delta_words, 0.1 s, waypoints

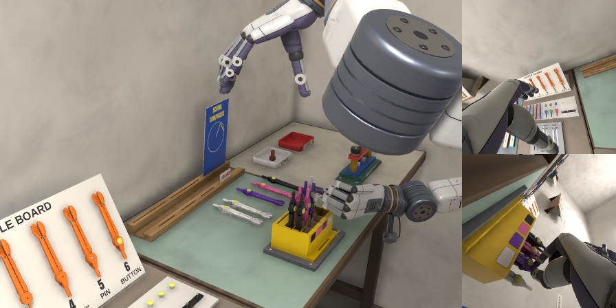R 208 516 1017, -87 -13 48, -48 -1 -88, 0, tips 15 37 124, 16 56 126, 6 45 64, -10 42 57, -21 41 52. L 61 211 769, 0 100 0, 98 0 -18, 96, tips 15 12 123, 21 -106 124, 4 -106 125, -13 -107 122, -28 -104 102. Base. Camera 643, 1 39 92, 100 -4 0

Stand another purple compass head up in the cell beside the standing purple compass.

R right 0 tipaway 0 open 5t501494500i500506500m500499501r500500500l500500500 L right 0 B500500500
